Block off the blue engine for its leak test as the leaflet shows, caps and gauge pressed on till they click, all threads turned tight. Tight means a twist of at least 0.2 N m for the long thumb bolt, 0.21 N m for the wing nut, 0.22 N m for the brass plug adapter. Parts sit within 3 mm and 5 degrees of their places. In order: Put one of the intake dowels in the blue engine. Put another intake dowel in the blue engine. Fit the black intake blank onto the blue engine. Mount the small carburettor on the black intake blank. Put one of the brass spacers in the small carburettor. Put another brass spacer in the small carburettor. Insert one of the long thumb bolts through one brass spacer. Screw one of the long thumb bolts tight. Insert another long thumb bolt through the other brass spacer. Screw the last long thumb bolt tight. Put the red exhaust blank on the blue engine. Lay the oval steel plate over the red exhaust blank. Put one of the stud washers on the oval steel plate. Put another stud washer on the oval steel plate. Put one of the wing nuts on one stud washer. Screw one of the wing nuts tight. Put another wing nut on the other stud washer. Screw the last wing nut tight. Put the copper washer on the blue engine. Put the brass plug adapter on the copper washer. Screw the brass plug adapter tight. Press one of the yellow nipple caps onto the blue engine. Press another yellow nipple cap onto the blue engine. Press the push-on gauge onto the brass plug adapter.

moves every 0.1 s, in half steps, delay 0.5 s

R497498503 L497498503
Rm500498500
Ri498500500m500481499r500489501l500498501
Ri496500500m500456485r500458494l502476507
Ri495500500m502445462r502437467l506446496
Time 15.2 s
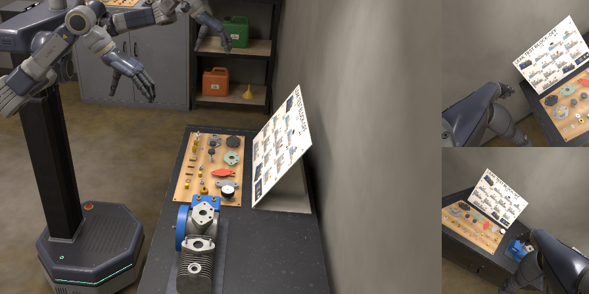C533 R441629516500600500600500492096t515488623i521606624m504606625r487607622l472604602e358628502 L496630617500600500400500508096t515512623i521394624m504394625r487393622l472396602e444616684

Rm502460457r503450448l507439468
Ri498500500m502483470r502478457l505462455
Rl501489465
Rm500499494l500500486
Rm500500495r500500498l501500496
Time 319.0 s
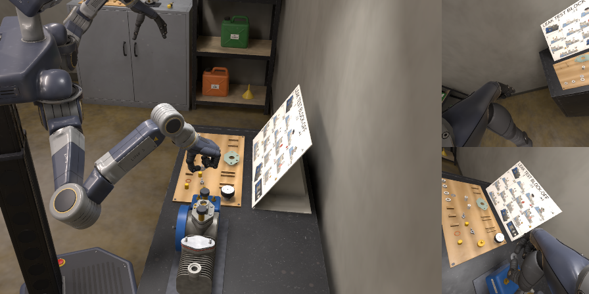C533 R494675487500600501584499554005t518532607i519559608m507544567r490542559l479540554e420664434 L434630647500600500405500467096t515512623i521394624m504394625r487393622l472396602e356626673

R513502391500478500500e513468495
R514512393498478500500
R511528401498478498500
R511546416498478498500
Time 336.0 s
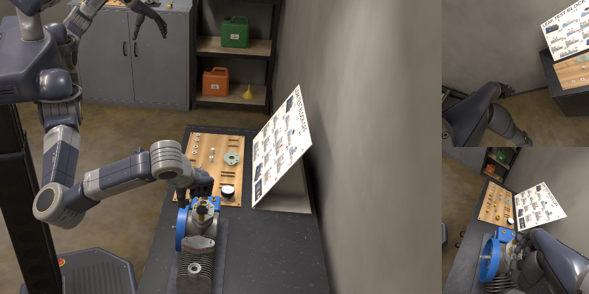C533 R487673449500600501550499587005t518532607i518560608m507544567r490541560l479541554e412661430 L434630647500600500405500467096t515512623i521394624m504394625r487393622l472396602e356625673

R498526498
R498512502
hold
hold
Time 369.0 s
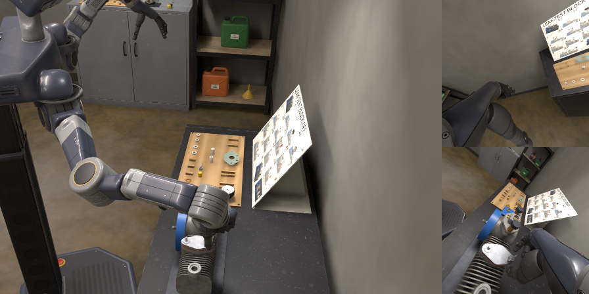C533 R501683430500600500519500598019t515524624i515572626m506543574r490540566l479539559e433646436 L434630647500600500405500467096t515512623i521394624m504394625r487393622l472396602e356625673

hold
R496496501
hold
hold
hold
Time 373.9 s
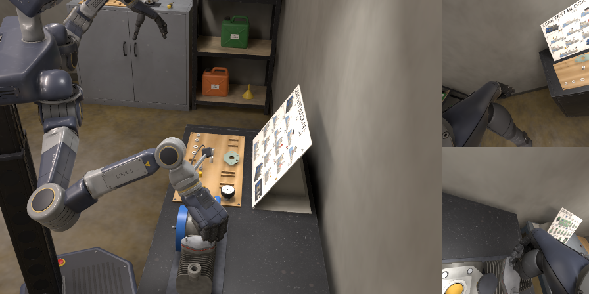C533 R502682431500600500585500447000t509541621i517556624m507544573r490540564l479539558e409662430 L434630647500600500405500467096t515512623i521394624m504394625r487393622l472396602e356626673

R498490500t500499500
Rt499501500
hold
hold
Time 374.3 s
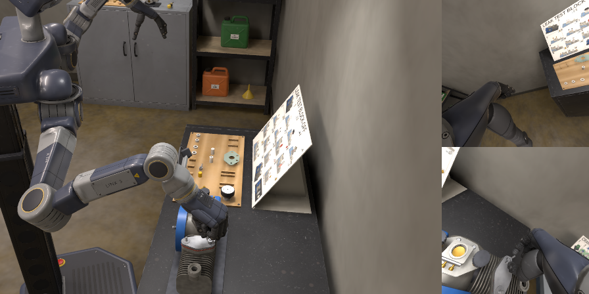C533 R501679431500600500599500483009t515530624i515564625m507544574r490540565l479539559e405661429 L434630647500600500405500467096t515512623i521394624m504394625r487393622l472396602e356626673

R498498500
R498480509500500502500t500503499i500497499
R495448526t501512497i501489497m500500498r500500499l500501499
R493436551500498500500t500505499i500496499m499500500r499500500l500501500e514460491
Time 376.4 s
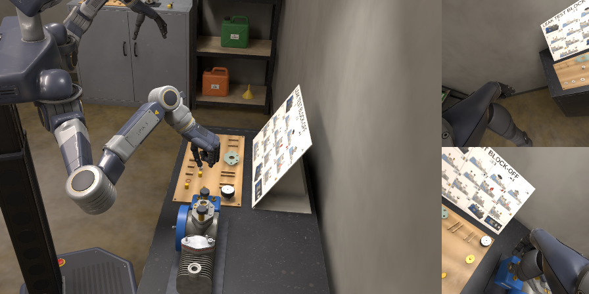C533 R495673498500600500600500493007t515531624i515562625m506544575r490540566l478539560e432652436 L434630647500600500405500467096t515512623i521394624m504394625r487393622l472396602e356625673

R489552590e546520570
R490556586e538524574
R491564580500498500500e529528569
R491572572e520532563
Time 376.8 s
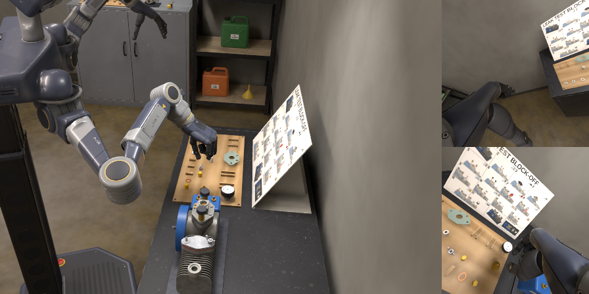C533 R493682519500600500600500494007t515531624i515562625m506544575r490540566l478539560e447653448 L434630647500600500405500467096t515512623i521394624m504394625r487393622l472396602e356626673

R493568553e510530547
R496550528
R498530509
hold
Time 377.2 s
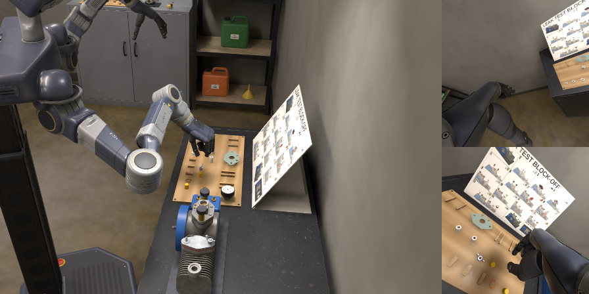C533 R491693539499600500600501495007t515531624i515562625m506544575r490540566l478539560e457658463 L434630647500600500405500467096t515512623i521394624m504394625r487393622l472396602e356626673

hold
hold
hold
hold
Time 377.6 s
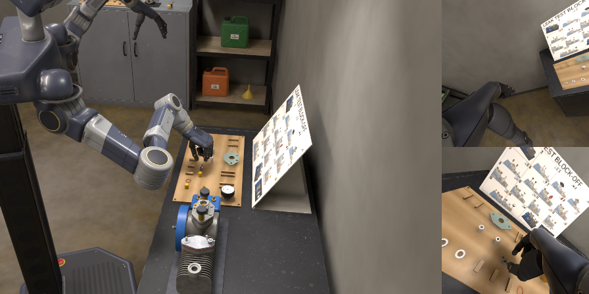C533 R490707551499600500600501496007t515531624i515562625m506544575r490540566l478539560e460663474 L434630647500600500405500467096t515512623i521394624m504394625r487393622l472396602e356626673

hold
R499500496
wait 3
R497518497
R497536497
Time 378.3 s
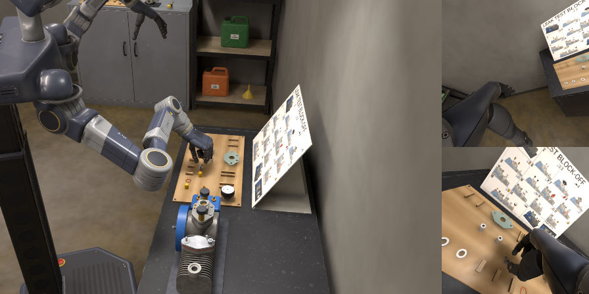C533 R490709551500600500600500496007t515531624i515562625m506544575r490540566l478539560e459664474 L434630647500600500405500467096t515512623i521394624m504394625r487393622l472396602e356626673

R499532496
R500518498
hold
hold
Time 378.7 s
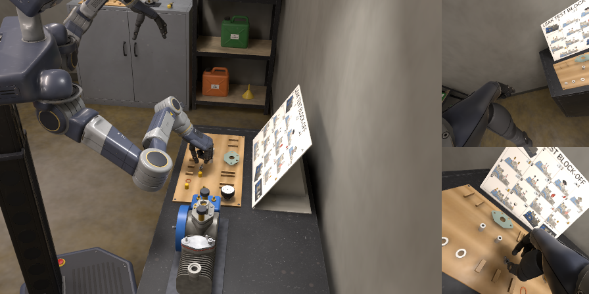C533 R490709551500600500600500496007t515531624i515562625m506544575r490540566l478539560e459664473 L434630647500600500405500467096t515512623i521394624m504394625r487393622l472396602e356626673

hold
R498500498
R498500500500502498500
hold
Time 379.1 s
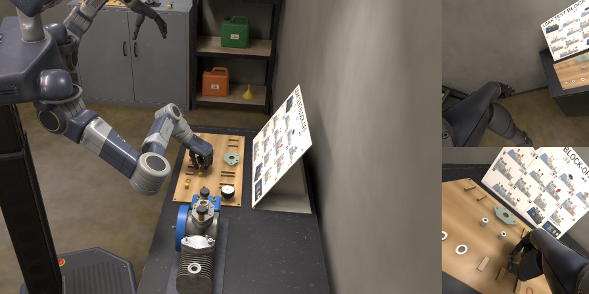C533 R490716551499600500600501496007t515531624i515562625m506544575r490540566l478539560e458668473 L434630647500600500405500467096t515512623i521394624m504394625r487393622l472396602e356626673

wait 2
Rt500506500i500495500
hold
Rt501506500i501495500
Rt500502499i500498499
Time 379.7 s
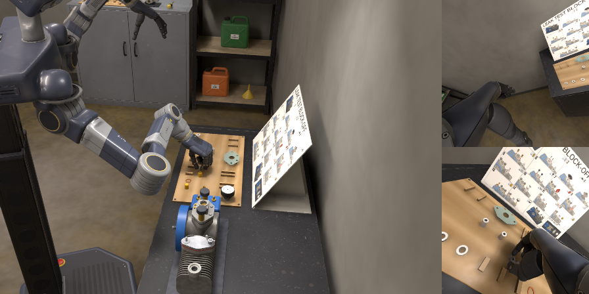C533 R490716551500600500600500495007t515531624i515562625m506544575r490540566l478539560e458668474 L434630647500600500405500467096t515512623i521394624m504394625r487393622l472396602e356626673

Rt501506498i501494498m500500498r500500499l501500499
Rt501509497i501491497m500500497r500500497l501500497
Rm500500497
Rm500500497r500500497l501500497
Rm500500497r500500497l500500498
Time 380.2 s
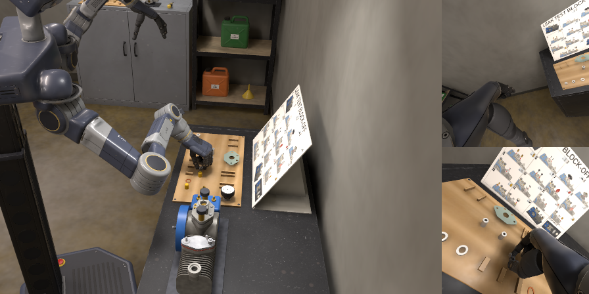C533 R490716551500600500600500495002t515534625i516559626m506544575r490540566l478539560e458668474 L434630647500600500405500467096t515512623i521394624m504394625r487393622l472396602e356626673

Rm500500497r500500497l500500498
Rm500500497r500500497l500500498
R498494498
R498484498m500500497r500501497l500501498
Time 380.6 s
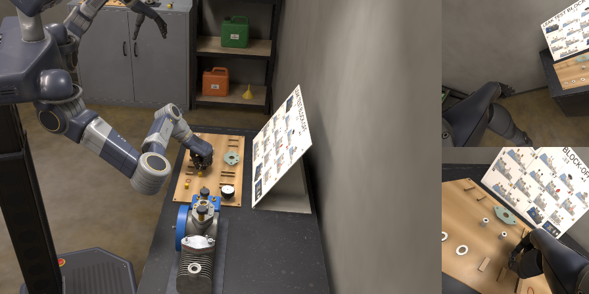C533 R490716551500600500600500495001t515535624i516558625m507544572r490540564l479540557e458668474 L434630647500600500405500467096t515512623i521394624m504394625r487393622l472396602e356626673

R498460490500502500500e509478492
R499428476500506500500m500500497l500501498e510466488
R499414455500510500500m500500497r499501499e505464474
R497418437500510500500e495466458
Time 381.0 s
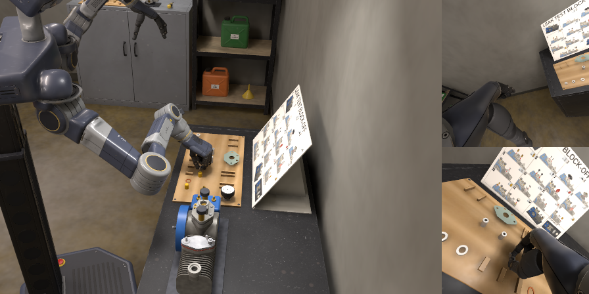C533 R490716551500600500600500495001t515535624i516558625m507544569r490540560l479540555e458668474 L434630647500600500405500467096t515512623i521394624m504394625r487393622l472396602e356626673

R496426423500510500500m500501498r499501499l500501499e484472446
R496434415500510500500e475476440
R495442411500510502500e468476435
R496448407500510502500
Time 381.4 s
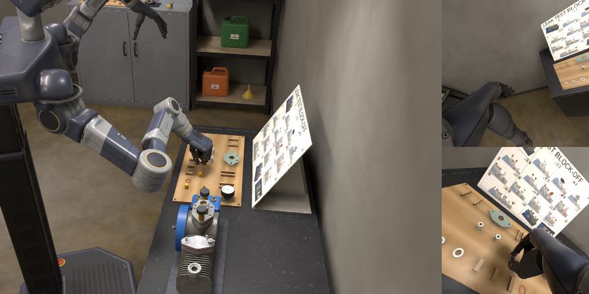C533 R490707549500600500600500493001t515535624i516558625m507544565r490541557l479541552e459664472 L434630647500600500405500467096t515512623i521394624m504394625r487393622l472396602e356626673

R496454405500512500500e452468431
R495458403500512500500e443456426
R495460403498510500500e438466431
R495464401498510500500e432486439
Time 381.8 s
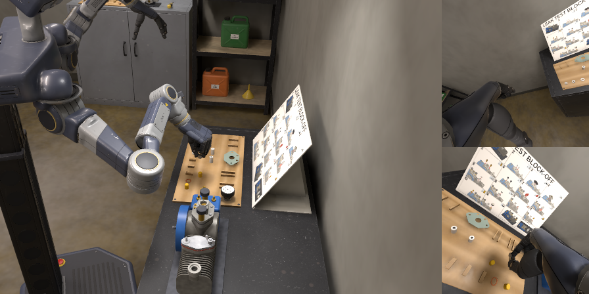C533 R490691534501600500599499485001t515535624i516558625m507545563r490542556l478542551e456657461 L434630647500600500405500467096t515512623i521394624m504394625r487393622l472396602e356626673

R495466401500510500500e427494448
R497470398500510500500e425498455
R496474396500510500500e422502460
R494476397500512500500
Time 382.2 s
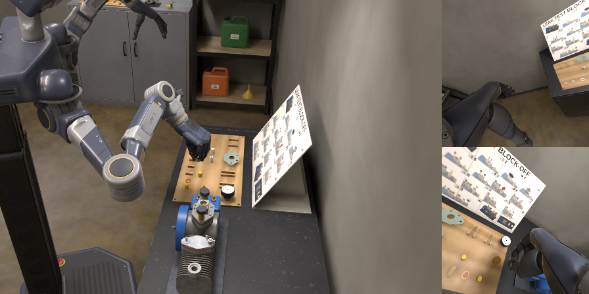C533 R489680513500600501597500477002t515535624i516558625m507545563r490542556l478542551e445651445 L434630647500600500405500467096t515512623i521394624m504394625r487393622l472396602e356625673

R494478397498512500500
R494482397498510500500
R496486396500510500500
R496490396500510500500
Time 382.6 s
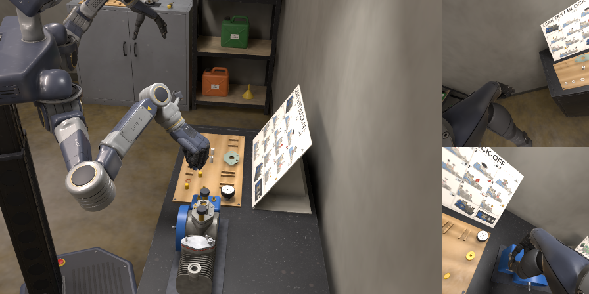C533 R488673491500600500595500470002t515535624i516558625m507545563r490542556l478542551e429649433 L434630647500600500405500467096t515512623i521394624m504394625r487393622l472396602e356626673

R494496395500510500500
R494504395500510498500
R495516401498512498500e466534505
R495530411498512500500e487562517
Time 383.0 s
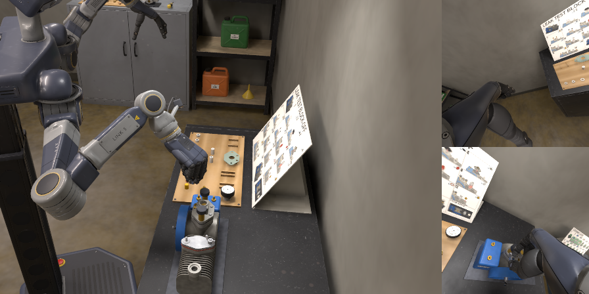C533 R487669469500600500593500462002t515535624i516558625m507545563r490542556l478542551e413650428 L434630647500600500405500467096t515512623i521394624m504394625r487393622l472396602e356626673

R496538435500508500500e499572525
R497538466e504564526
R497526488e504542520
R498512498
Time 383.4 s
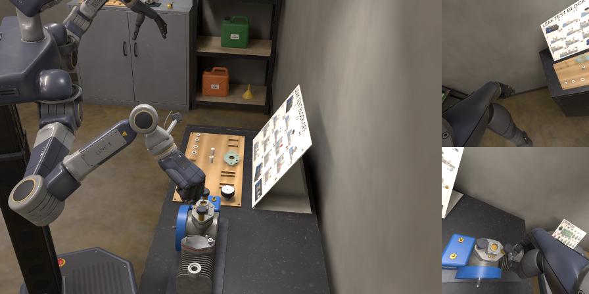C533 R487668446500600501589500455002t515535624i516558625m507545563r490542556l478542551e401654426 L434630647500600500405500467096t515512623i521394624m504394625r487393622l472396602e357626673

hold
hold
hold
hold
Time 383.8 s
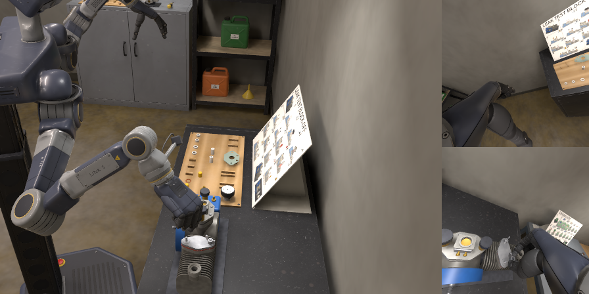C533 R486675431500600501587500450002t515535624i516558625m507545563r490542556l478542551e399668431 L434630647500600500405500467096t515512623i521394624m504394625r487393622l472396602e357626673

hold
R497498503
hold
hold
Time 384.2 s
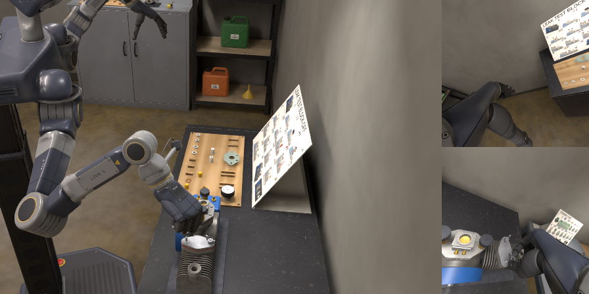C533 R486677431500600500587500450002t515535624i516558625m507545563r490542556l478542551e400670432 L434630647500600500405500467096t515512623i521394624m504394625r487393622l472396602e357626673

hold
R498506500e505510505
R498512500e506520511
R498512502498500500500e509520512
R498508500e508514510
Re505508505
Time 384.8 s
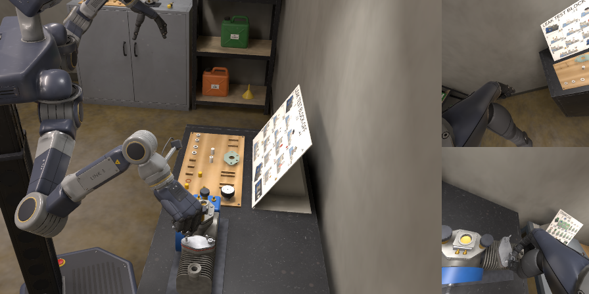C533 R486677431500600500587500450002t515535624i516558625m507545563r490542556l478542551e400670432 L434630647500600500405500467096t515512623i521394624m504394625r487393622l472396602e357626673

hold
hold
hold
hold
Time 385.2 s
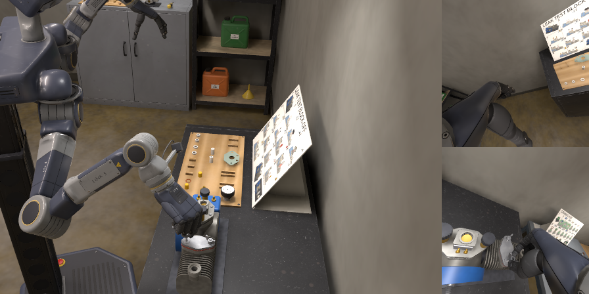C533 R486679432500600499587500450002t515535624i516558625m507545563r490542556l478542551e400673434 L434629647500600500405500467096t515512623i521394624m504394625r487393622l472396602e357626673

R498500500500502502500
R498502500
R498504500
R496504501
R496504501
R498504500
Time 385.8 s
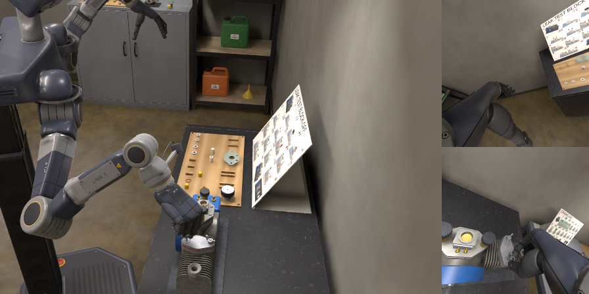C533 R486680432500600499587500450002t515535624i516558625m507545563r490542556l478542551e401674434 L434630647500600500405500467096t515512623i521394624m504394625r487393622l472396602e357626673

hold
R498502500
R498504500
R498504500
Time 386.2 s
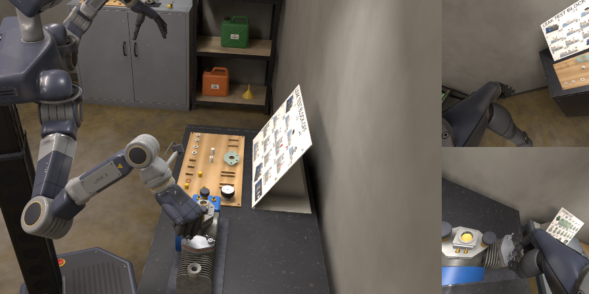C533 R486681432499600499586501449002t515535624i516558625m507545563r490542556l478542551e401675434 L434630647500600500405500467096t515512623i521394624m504394625r487393622l472396602e357626673

R498504500
R498504500
R498504500
hold
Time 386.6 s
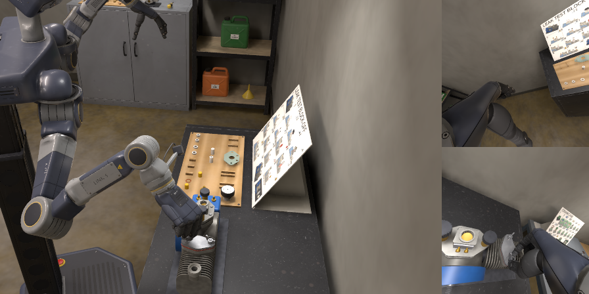C533 R486681432499600499586501449002t515535624i516558625m507545563r490542556l478542551e401675435 L434630647500600500405500467096t515512623i521394624m504394625r487393622l472396602e357626673

R498504500
hold
hold
hold
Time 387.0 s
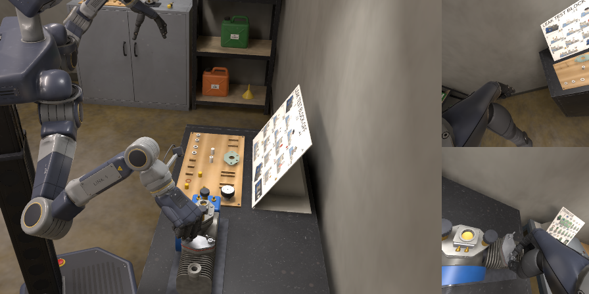C533 R486682432499600499586501449002t515535624i516558625m507545563r490542556l478542551e401676435 L434630647500600500405500467096t515512623i521394624m504394625r487393622l472396602e357626673

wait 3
R498504500
hold
hold
R498500498t501504499i501496499
Rt501500500i500499500
Rt500498500i500501500
Rt500497500i500503500
Rt500496500i500504500
Rt500493500i499508500m500500502r500499502l500499501
R496498501t500492500i499508500m500497504r501497503l500500503
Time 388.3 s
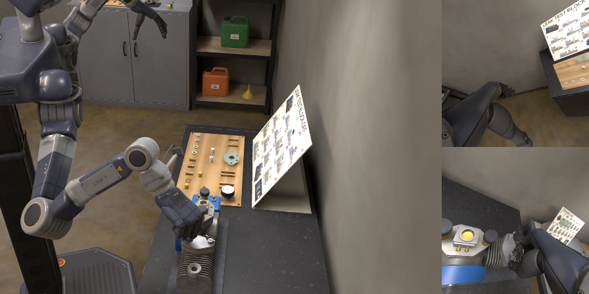C533 R486682432499600499586501449002t515535624i516558626m507545563r490542556l478542551e400676435 L434630647500600500405500467096t515512623i521394624m504394625r487393622l472396602e357626673

Rm500499505r500499506l500499503
Rm499499508r500500504l501498506
Ri500501500r500499503
Rm500500505r500500502l500500503
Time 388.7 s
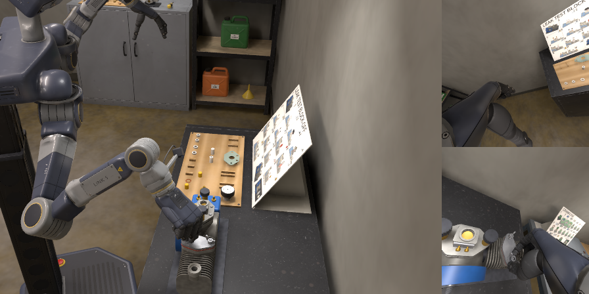C533 R486683432499600500586501449008t515531624i516562626m507545563r490542556l478542551e400676435 L434630647500600500405500467096t515512623i521394624m504394625r487393622l472396602e357626673

R498490500r500500502l500500502
R498478500m500500502r500500502
R498472498r500500502
R498472498500492500500
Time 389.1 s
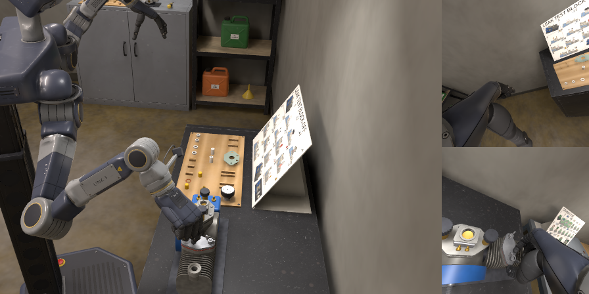C533 R486683432499600499586501449017t514524624i515569626m506543570r490540562l478540556e400676435 L434630647500600500405500467096t515512623i521394624m504394625r487393622l472396602e357626673

R498482500500460502500r500501501e502500500
R498494500500424502500l501500500e507522515
R496500499502406500500e514522515
R498500498502404500500
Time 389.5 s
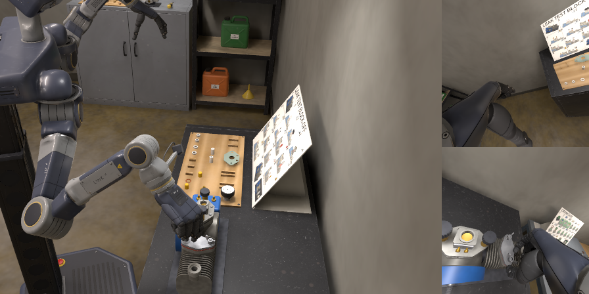C533 R486680432499600499586501449017t514524624i515569626m506543574r490540564l478539559e401675435 L434630647500600500405500467096t515512623i521394624m504394625r487393622l472396602e357626673

R498500498502404500500
R498498500500404500500e527460482
R498498500500404500500e532448479
R498498500502404500500
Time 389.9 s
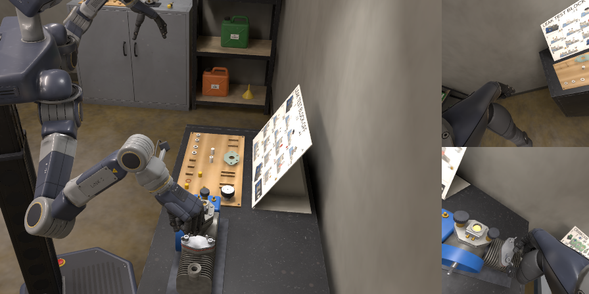C533 R486677432498600499599502485017t514524624i515569626m506543574r490540566l479539559e403675435 L434629647500600500405500467096t515512623i521394624m504394625r487393622l472396602e357626673

R498498500502404500500e555440490
R498498500502410500500e549426489
R498498498500444500500
R496498499500480500500
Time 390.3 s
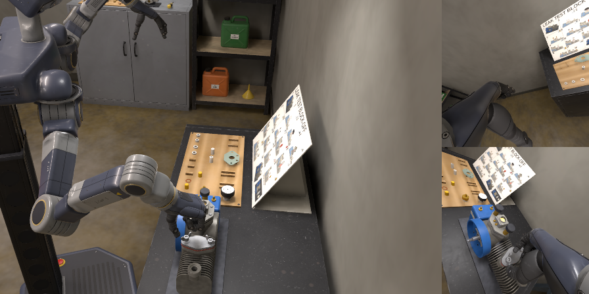C533 R486677432498600499584502555017t514524624i515569626m506543574r490540566l479539559e407671434 L434630647500600500405500467096t515512623i521394624m504394625r487393622l472396602e357626673

hold
Re497494497
hold
hold
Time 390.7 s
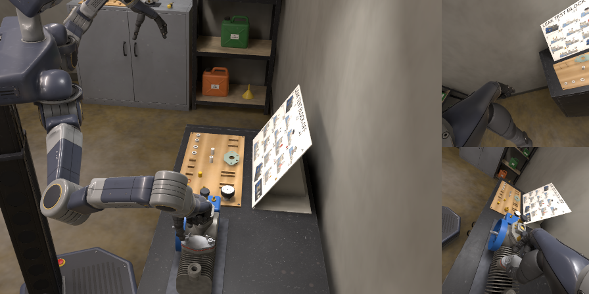C533 R486677432498600500532501595017t514524624i515569626m506543574r490540566l479539559e417658431 L434629647500600500405500467096t515512623i521394624m504394625r487393622l472396602e357626673

R487506499500500498500e483502496
R476514495501500496500e467504491
R478518494e472508494
R491518498
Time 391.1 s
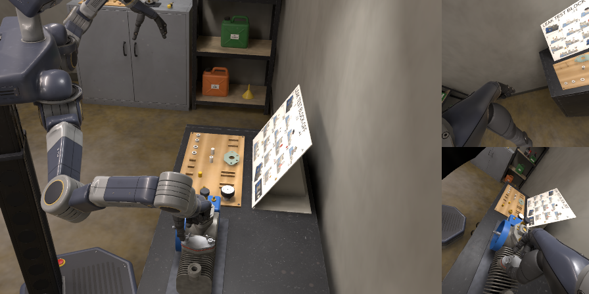C533 R486677431498600500528501596017t514524624i515569626m506543574r490540566l479539559e418655430 L434630647500600500406500467096t515512623i521394624m504394625r487393622l472396602e356626673

R510512498
R523504493
R524498487
R518498478
